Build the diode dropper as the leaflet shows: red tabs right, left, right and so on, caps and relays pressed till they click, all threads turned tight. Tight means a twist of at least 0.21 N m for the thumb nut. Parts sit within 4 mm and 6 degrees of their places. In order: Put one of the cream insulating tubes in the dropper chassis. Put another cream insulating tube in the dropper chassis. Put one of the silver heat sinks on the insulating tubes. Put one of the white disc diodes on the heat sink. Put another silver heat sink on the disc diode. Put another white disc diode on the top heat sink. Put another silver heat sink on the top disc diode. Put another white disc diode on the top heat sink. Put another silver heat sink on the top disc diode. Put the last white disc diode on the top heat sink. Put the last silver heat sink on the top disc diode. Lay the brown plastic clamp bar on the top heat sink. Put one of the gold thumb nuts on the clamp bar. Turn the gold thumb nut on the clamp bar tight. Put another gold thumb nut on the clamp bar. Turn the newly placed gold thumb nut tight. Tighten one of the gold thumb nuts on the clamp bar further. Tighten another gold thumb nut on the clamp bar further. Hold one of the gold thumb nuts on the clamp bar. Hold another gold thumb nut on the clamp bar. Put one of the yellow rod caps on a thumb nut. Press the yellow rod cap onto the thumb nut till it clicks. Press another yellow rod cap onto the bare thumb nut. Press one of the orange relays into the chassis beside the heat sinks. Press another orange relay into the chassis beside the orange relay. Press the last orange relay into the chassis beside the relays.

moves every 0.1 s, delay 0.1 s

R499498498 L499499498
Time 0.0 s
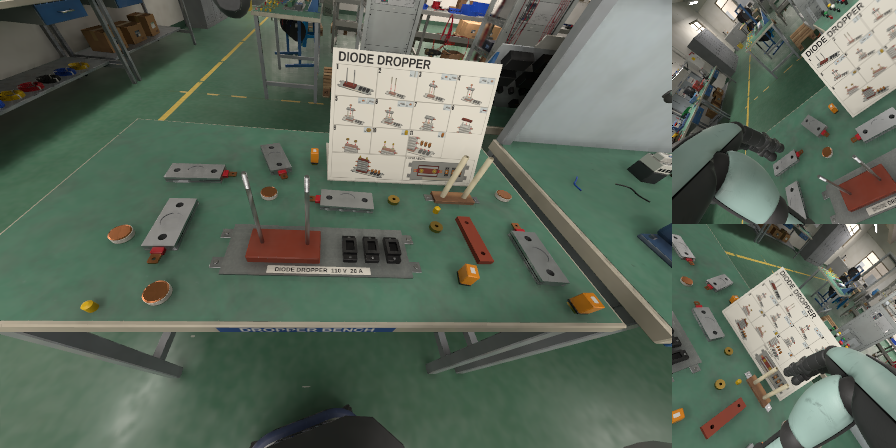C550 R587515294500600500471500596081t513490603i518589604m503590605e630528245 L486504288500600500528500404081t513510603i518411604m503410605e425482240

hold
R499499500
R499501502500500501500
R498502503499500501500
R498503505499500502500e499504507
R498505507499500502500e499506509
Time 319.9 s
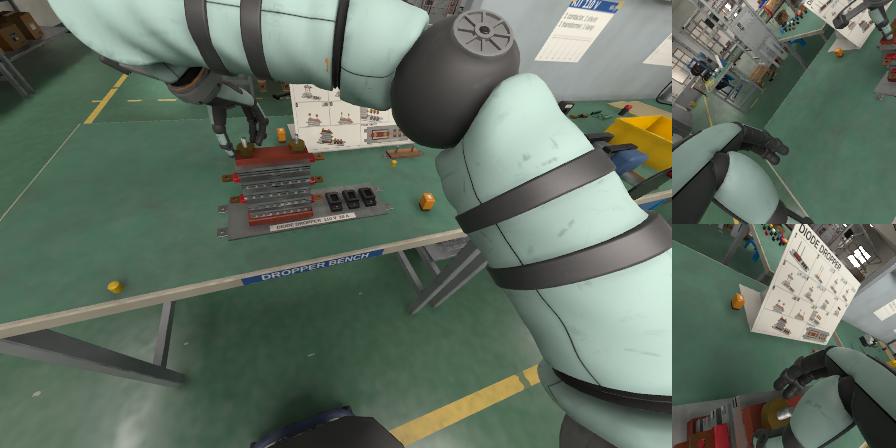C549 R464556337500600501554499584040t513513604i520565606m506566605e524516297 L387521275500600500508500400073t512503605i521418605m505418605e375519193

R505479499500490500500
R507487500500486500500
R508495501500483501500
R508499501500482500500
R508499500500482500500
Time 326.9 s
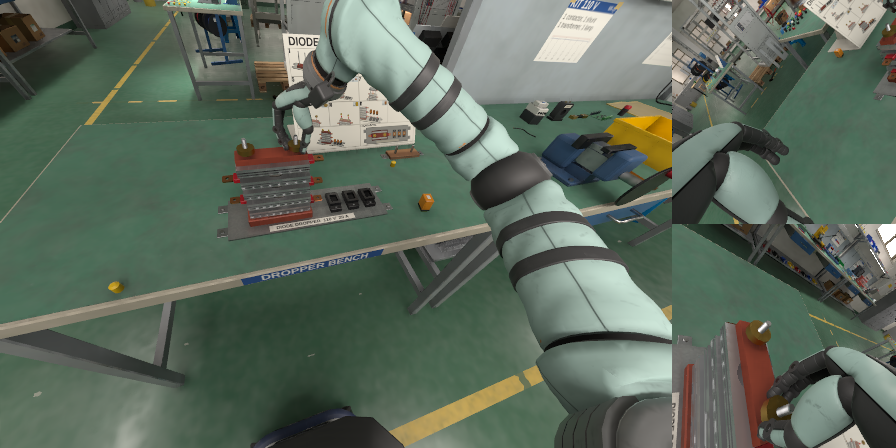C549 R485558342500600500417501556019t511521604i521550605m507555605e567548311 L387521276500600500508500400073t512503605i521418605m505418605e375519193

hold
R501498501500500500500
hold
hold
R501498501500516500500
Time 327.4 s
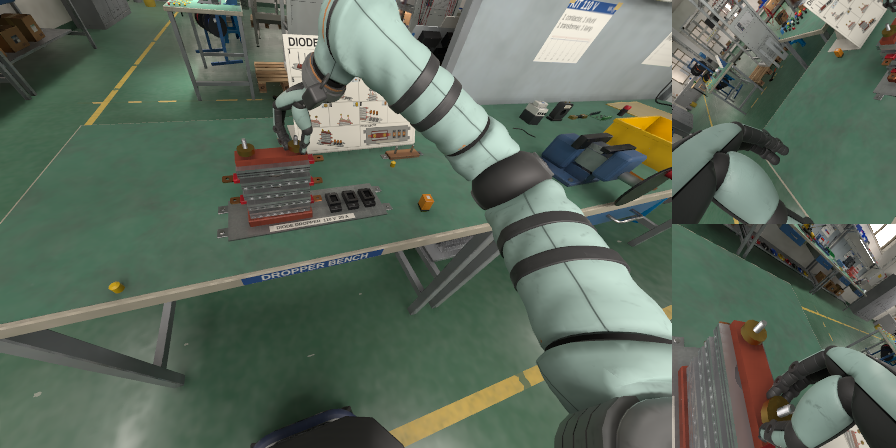C549 R485558342500600500419500558019t510521604i521550605m507555605e567548311 L387521276500600500508500400073t512503605i521418605m505418605e375519193

R500498501500533500500
R500498501500538500500
R501498502500538500500
R501498502501539500500
R501498502501536500500
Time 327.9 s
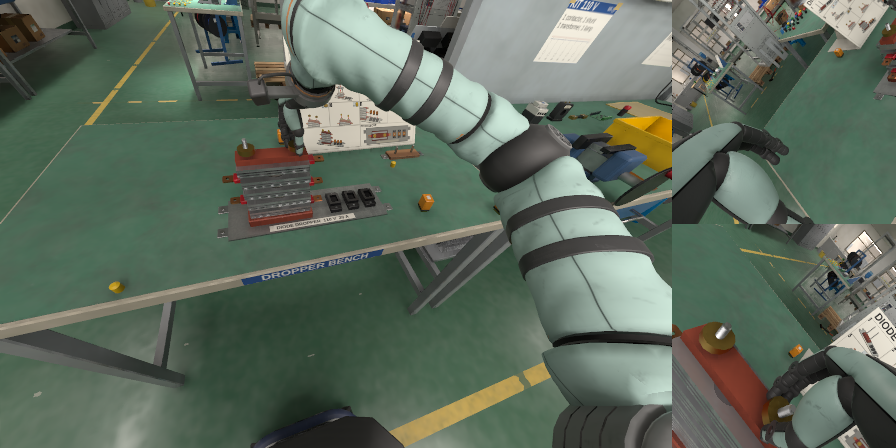C549 R484558343500600499466501594019t508521604i521549604m507555605e564539311 L387521276500600500508500400073t512503605i521418605m505418605e375519193

R502497502501523500500
hold
R504497501
hold
Rt515527491i497491496m497485494
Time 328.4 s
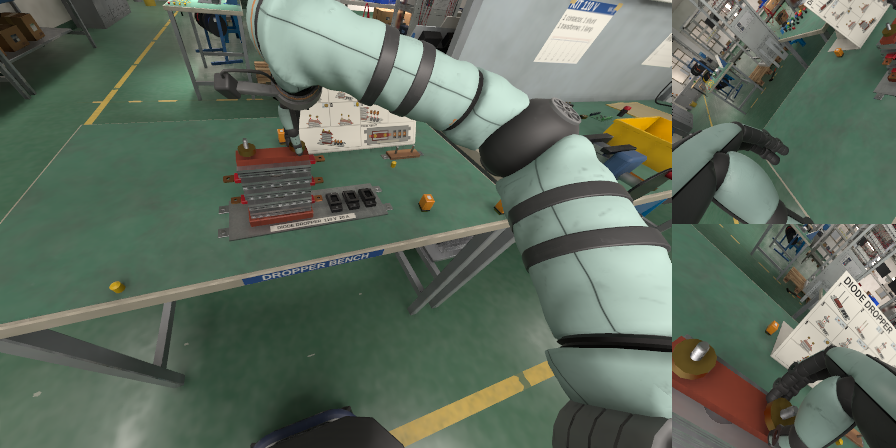C549 R484558343499600501492499600017t501522603i521546604m508556606e560531310 L387521276500600500508500400073t512503605i521418605m505418605e375519193

Rt506511498i499497498m499494498
Rt500499500i500501500m500501500
Rt500499500i500501500
Rt501499500i500502500m500502500
Rt501499500i500502500m500502500
Rt502497500i500505500m500505500
Rt507492500i500514500m499509499
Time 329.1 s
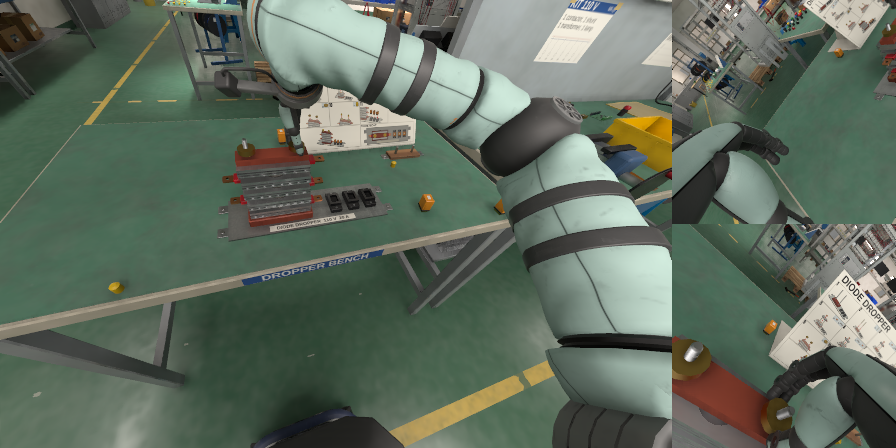C549 R485558343499600501493499600024t501518603i521551604m508558606e560531310 L387521276500600500508500400073t512503605i521418605m505418605e375519193

Rt509493501i500517500m498507499
Rt508497501i499512501m498504500
R501499499t505500501i499504501
Rm499500500
Rt502501500
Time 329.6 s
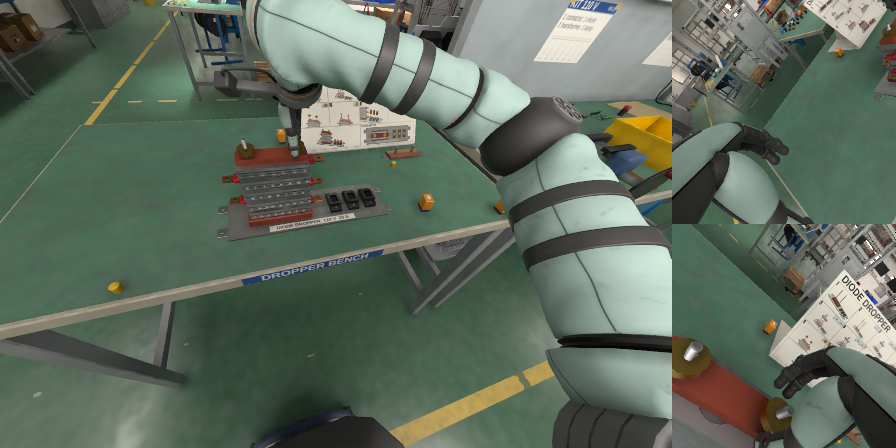C549 R485558343500600501493499600042t511512604i521566605m506566606e560531310 L387521276500600500508500400073t512503605i521418605m505418605e375519193

hold
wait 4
R501490499
R501481499500499500500
R499478498500495500500
R496479497500491500500
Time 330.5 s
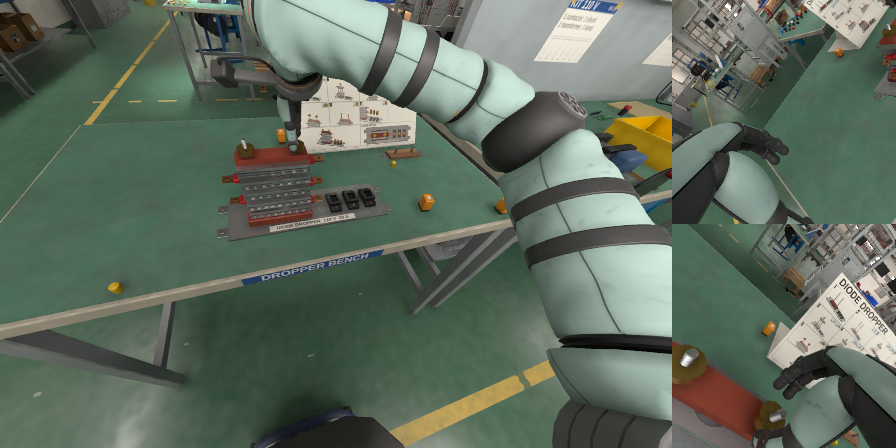C549 R485554343500600500492500600040t512513604i520566605m506566605e559529309 L387521276500600500508500400073t512503605i521418605m505418605e375519193

R493487496500487500500
R492495496500483500500e496515504
R491499496500482500500
R491499496500482500500
R491498494500481501500
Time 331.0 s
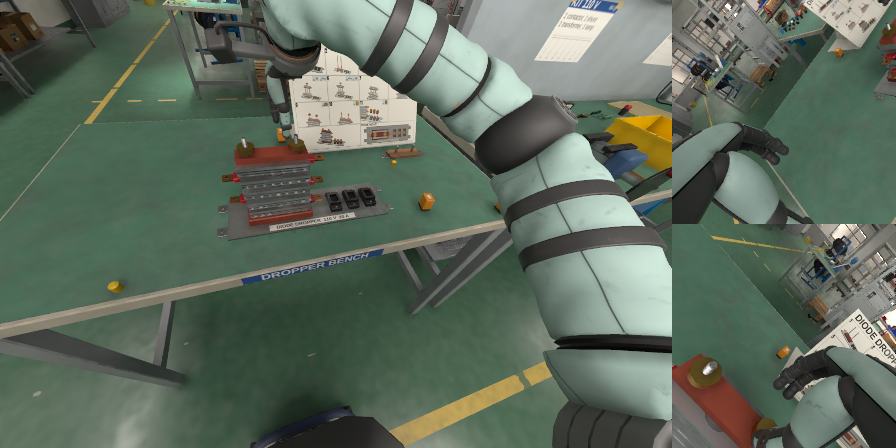C549 R480548341501600500466500594040t512513604i520566605m506566605e557531310 L387521275500600500508500400073t512503605i521418605m505418605e375519193

R492499494500481501500
R492498495500482500500
R491499496500482500500
R490499496500482501500
R491499495500482501500
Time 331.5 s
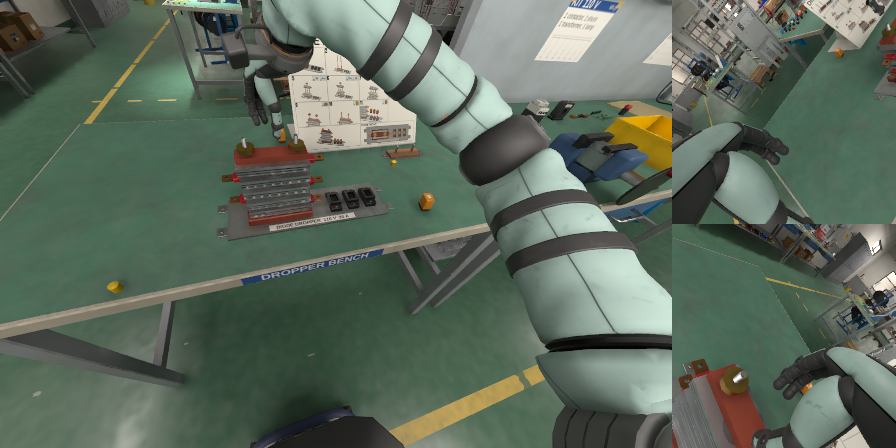C549 R474548339500600500435500576040t512513604i520566605m506566605e555537311 L387521275500600500508500400073t512503605i521418605m505418605e375519193

R492499495500482500500
R492499495500482500500
R491499495500482500500
R491498496500483500500
R492498496500484500500
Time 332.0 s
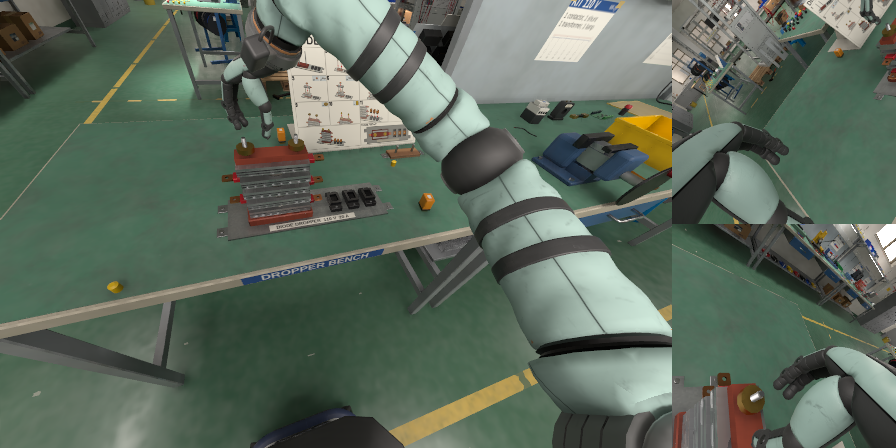C549 R469548337500600500413500549040t512513604i520566605m506566605e551541311 L387521275500600500508500400073t512503605i521418605m505418605e375519193

R494499496500486501500
R495503496500488501500
R496507497500489500500
R498513498500493500500
R500517499500497500500
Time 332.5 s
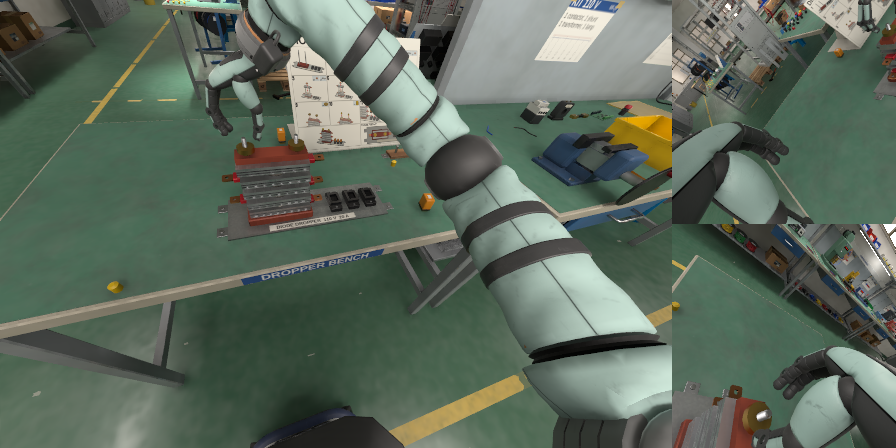C549 R464550335500600500403500525040t512513604i520566605m506566605e546544311 L387521275500600500508500400073t512503605i521418605m505418605e375519193

R501514499
R501510498
hold
R502500499
hold
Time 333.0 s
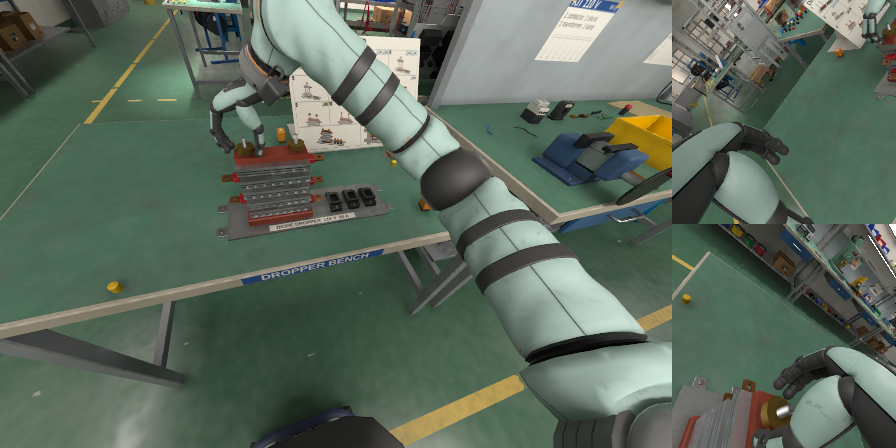C549 R464557335500600500402500522040t512513604i520566605m506566605e547549311 L387521275500600500508500400073t512503605i521418605m505418605e375519193

hold
R501498500t500503500i500497500m500497500
R501498501500500501500t500505500i500494500m500495500
hold
Rt500504500i500494500m500495500
Rt500504500i500494500m500495500
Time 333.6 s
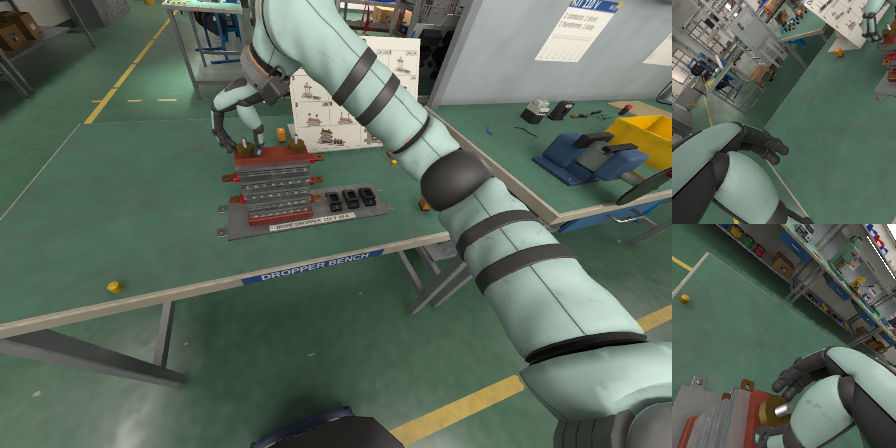C549 R464557336500600500402500522032t512516604i520561605m506562605e547550311 L387521275500600500508500400073t512503605i521418605m505418605e375519193

Rt500499500i500494500m500495500
Ri500494500m500495500
Ri500494500m500495500
Ri499494500m500495500
Rt500502500i499498499m500499500
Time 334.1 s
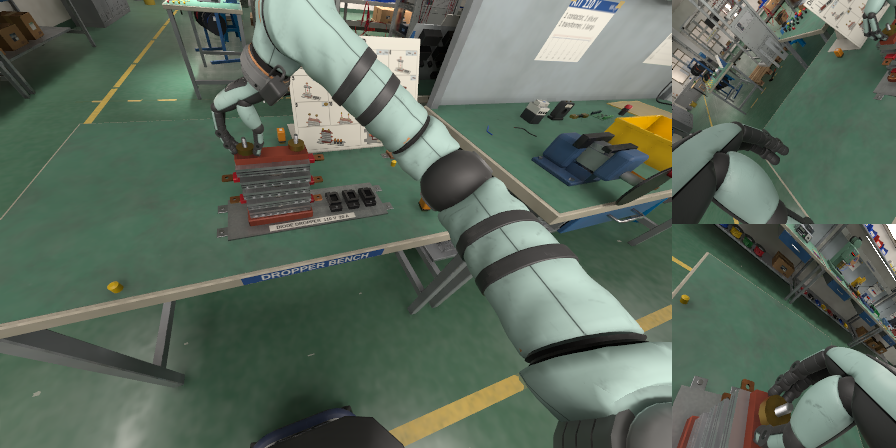C549 R464557336500600500402500522025t512516604i521553606m506555605e547550311 L387521275500600500508500400073t512503605i521418605m505418605e375519193

Rt501515497i498493497m499494497
Rt503528491i498487494m499489494
Rt504535486i497482492m499484492
hold
Rt503533486i496482492m499483492
hold
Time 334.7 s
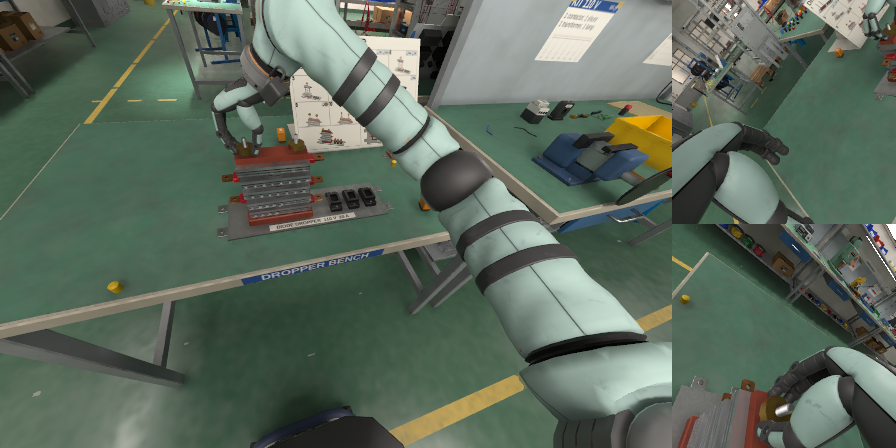C549 R464557336500600500402500522019t513520604i520551605m505553605e547550311 L387521275500600500508500400073t512503605i521418605m505418605e375519193

Ri497481492
Rm502484492
hold
hold
Rt505532487i501484494
hold
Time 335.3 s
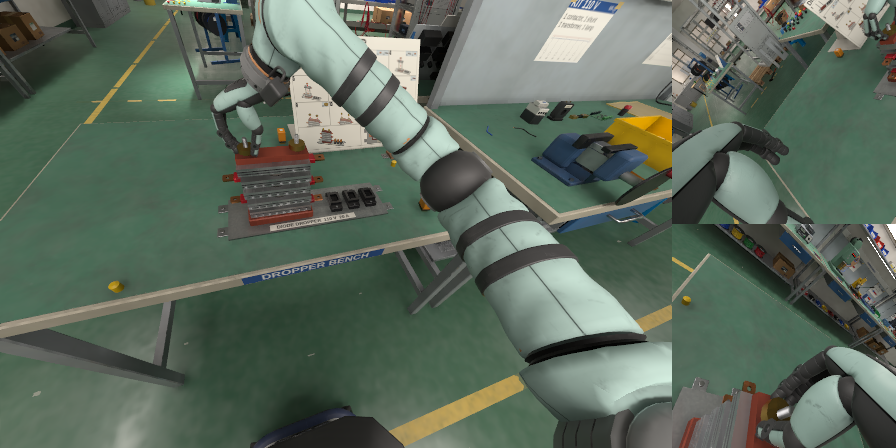C549 R464557335500600500402500522019t513520604i516551605m503553605e547550311 L387521276500600500508500400073t512503605i521418605m505418605e375519194

hold
hold
hold
Rt502532486
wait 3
R502498501500517500500e501499500
R501498501500533500500
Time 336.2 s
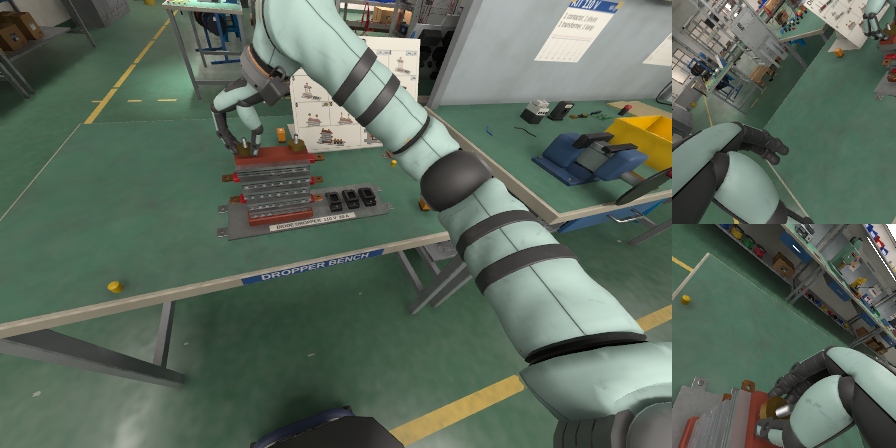C549 R464557336500600500403500525019t514520604i520551605m503553605e547550311 L387521275500600500508500400073t512503605i521418605m505418605e375519193

R501498501501539500500
R502498502501537500500
R503498503500524500500
Rt515531487
Rt520531487i498489495
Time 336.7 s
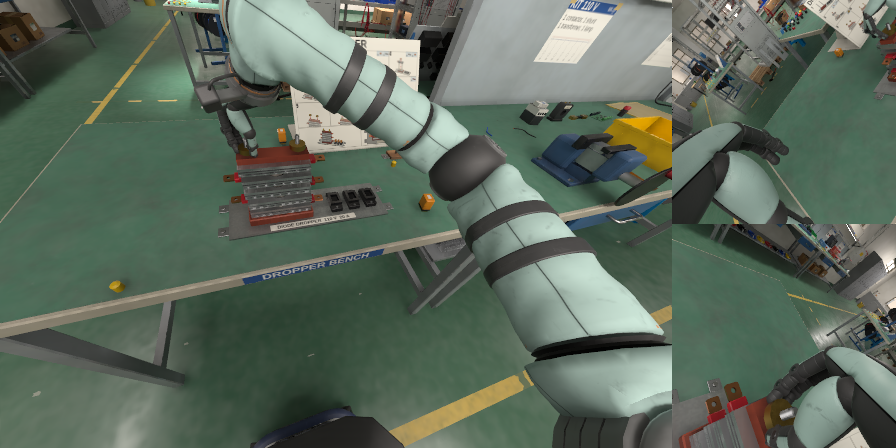C549 R464558336500600500430500572018t503520603i519547604m504555605e549544312 L387521276500600500508500400073t512503605i521418605m505418605e376519194

hold
R504498503t512525492i498492497m500485494
Rt503509499i499497499m500495499
Rt489495500i499500500m501501500
Rt489494500i500502500m500501500
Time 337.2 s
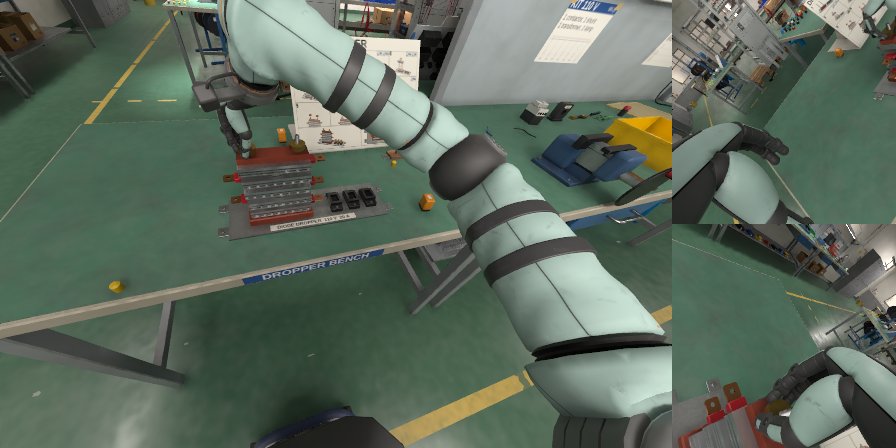C549 R464557336500600500430500572016t517523604i520547605m504556606e549544311 L387521276500600500508500400073t512503605i521418605m505418605e376519194

Rt491495500i500502500m500502500
Rt492498499i499502500m500502500
Rt496497499i499506499m500505499
Rt501493500i500516499m501510499
Rt505495501i500517499m501507500
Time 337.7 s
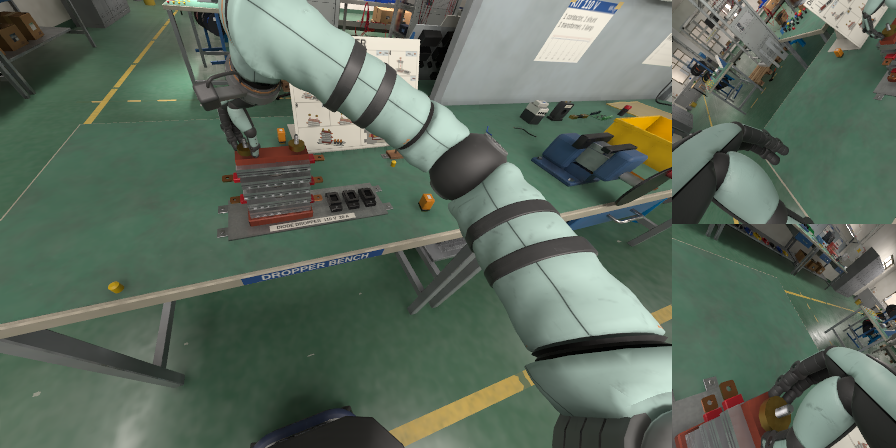C549 R464557336500600500431500573029t505515603i520554605m504560605e548543311 L387521276500600500508500400073t512503605i521418605m505418605e375519193

Rt506498501i500512500m501504500
Ri500503501
Rt503501501i500498501
hold
Rt501501500
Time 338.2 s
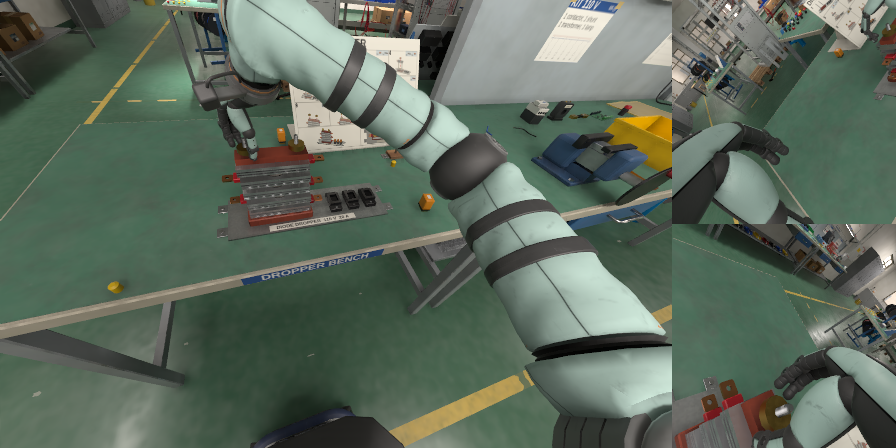C549 R464557336500600500431500573041t512512605i520566605m505566605e548543311 L387521275500600500508500400073t512503605i521418605m505418605e375519193

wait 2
R501490499
R503481500
R513478502
R525480505
R533487508
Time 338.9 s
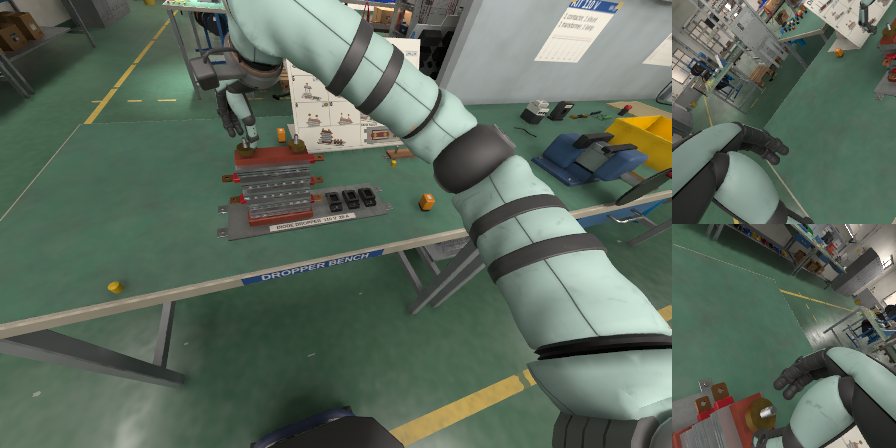C549 R466551337500600500431500573040t512513604i520566605m505566605e549540311 L387521275500600500508500400073t512503605i521418605m505418605e375519193

R537495510
R534502510e524511501
R528508507
R517514504
R508516502
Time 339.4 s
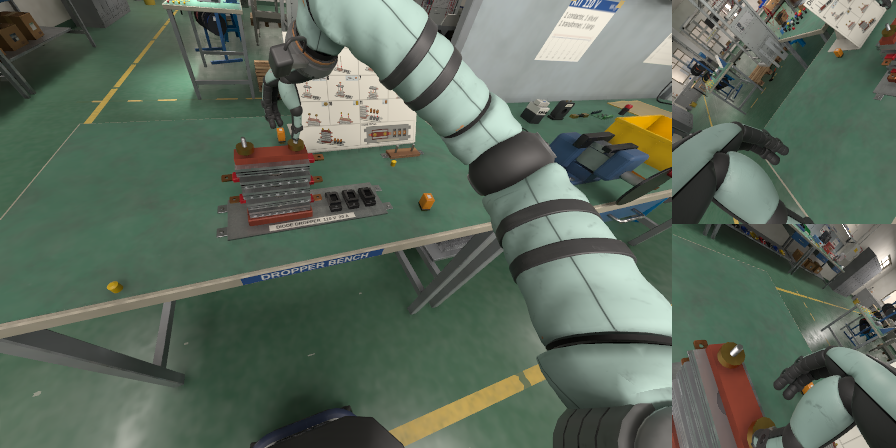C549 R483550341499600500431499573040t512513604i520566605m505566605e563542311 L387521275500600500508500400073t512503605i521418605m505418605e375519193

R504514500
R502509499
R501504499
hold
hold
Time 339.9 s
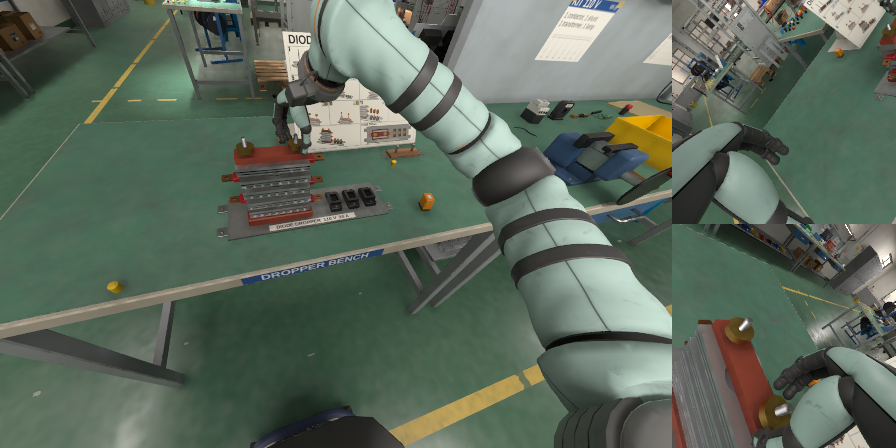C549 R485557342500600500431500573040t512513604i520566605m505566605e566546311 L387521275500600500508500400073t512503605i521418605m505418605e375519193

hold
Rt500505500i500495500m500495500
hold
Ri500495500m500495500
Rt500504500i500495500m500495500
Rt500503500i500495500m500495500
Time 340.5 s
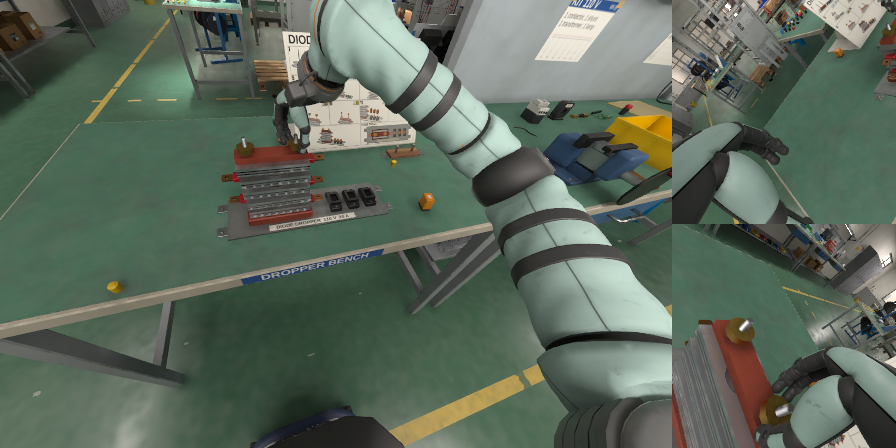C549 R485557342500600500431500573031t512517604i520561605m505561605e566546311 L387521275500600500508500400073t512503605i521418605m505418605e375519193

Rt500504500i500494500m500495500
Rt500499500i500494500m500495500
Rt500498500i500494500m500495500
Ri500494500m500500499
Rt501507499i499497499m500497499
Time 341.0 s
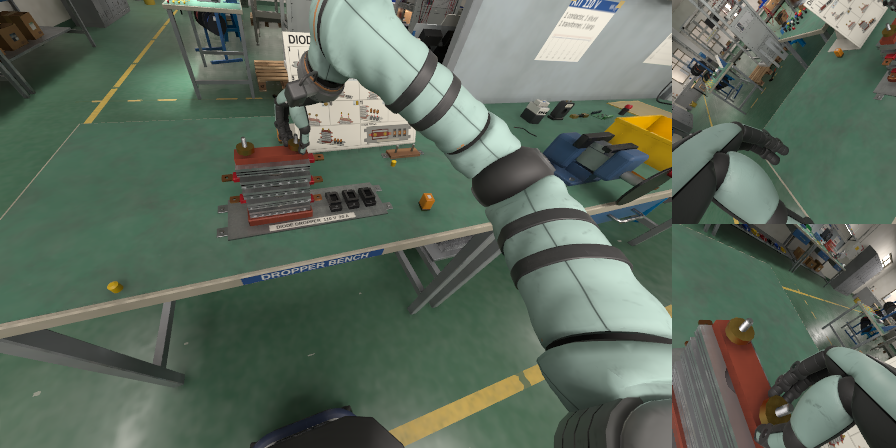C549 R485557342500600500431500573024t512517605i520553606m505555606e566546311 L387521275500600500508500400073t512503605i521418605m505418605e375519193

Rt502522494i498491496m499491496
Rt503528491i498488495m499487495
Rt502525492i498488495
Ri498488495m500487494
Rt502524492
Rm500487495
Rt502525492i498489496
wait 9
Rt504524492m499487494
hold
hold
hold
Rt502524492
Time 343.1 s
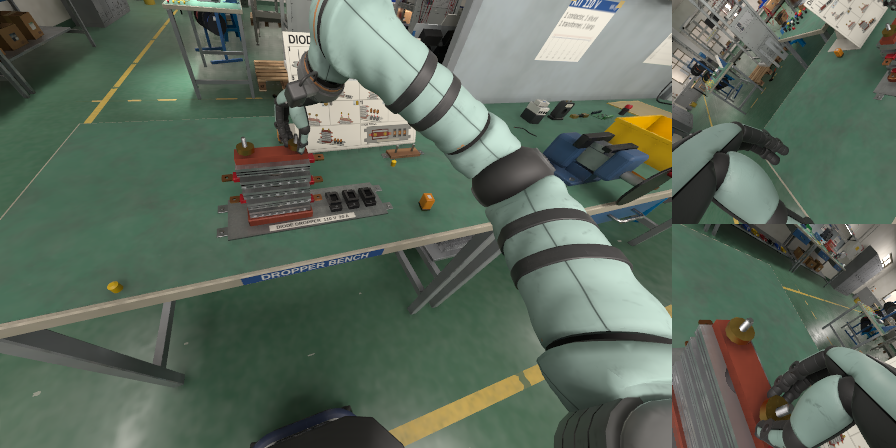C549 R485557342500600500431500573020t513520604i521551605m506554605e566546311 L387521275500600500508500400073t512503605i521418605m505418605e375519193

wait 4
R502498500500516500500
R502498500500531500500
R502498500500536500500
R502498501500535500500
R503498502501522500500
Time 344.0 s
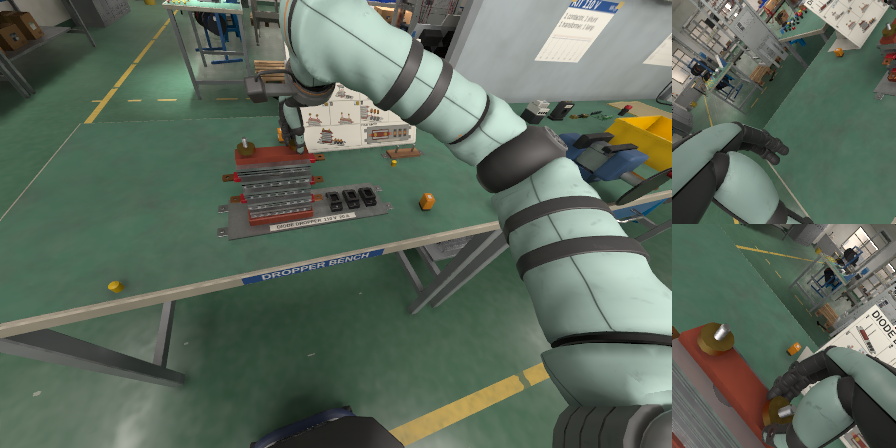C549 R485557342500600499467500595019t506521604i521549604m507556605e564539311 L387521275500600500508500400073t512503605i521418605m505418605e375519193

Rt514523493
Rt519523493i498493497
R505498501500502500500
Rt519523493
Rt518523493
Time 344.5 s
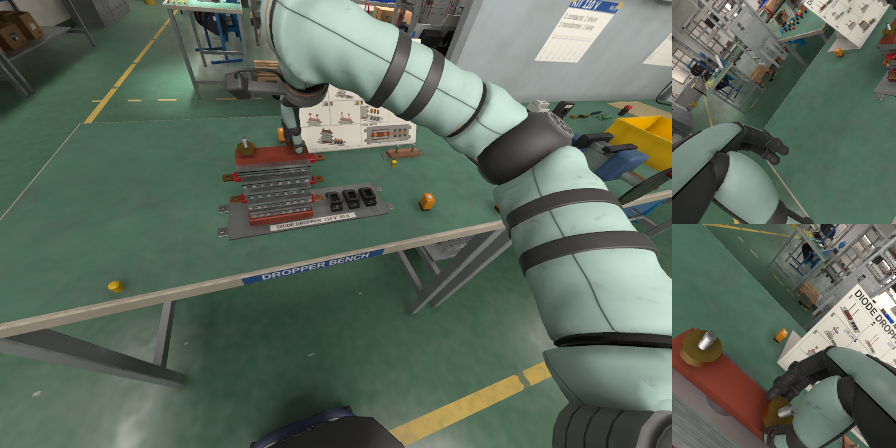C549 R485557342500600500480500598018t513522604i522549604m506556606e562535310 L387521275500600500508500400073t512503605i521418605m505418605e375519193

R503498501500502500500t511520493i498494498
R504498500500510500500
R506497499500517500500t489505498i499498499
R506497498500513500500t488499501m499489495
Rt489495502i499498499m499492496
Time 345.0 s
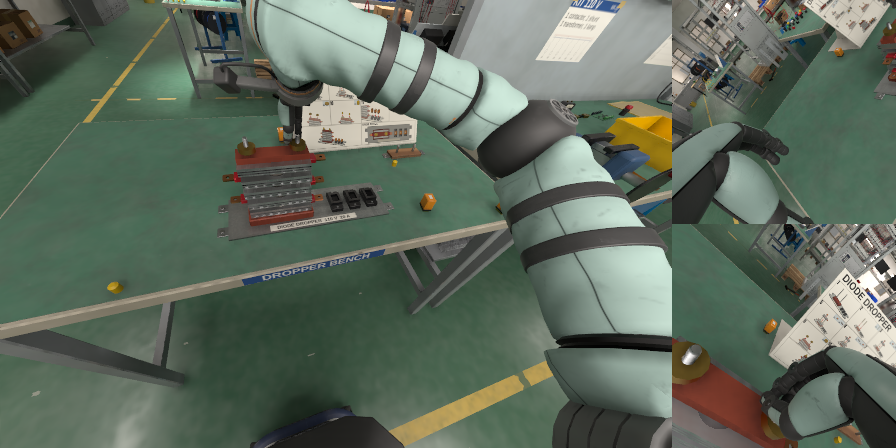C550 R485557343500600500496500600000t525539598i521547604m506552604e560532309 L387521275500600500508500400073t512503605i521418605m505418605e376519193

Rt490493503
Rt491492503
Rt493494503i500499500m500494498
Rt498498501m500498499
Rt499500500i500501500m500501500
Rt499499500i500501500m500501500
